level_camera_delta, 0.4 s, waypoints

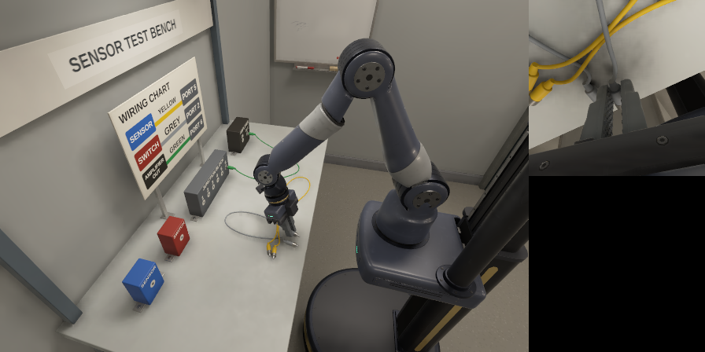R 69 674 543, 30 94 -18, 53 -1 85, 12. Base. Camera 1583, -1 64 77, 100 2 0

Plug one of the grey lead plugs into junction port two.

R478473510500540500489 B500500500
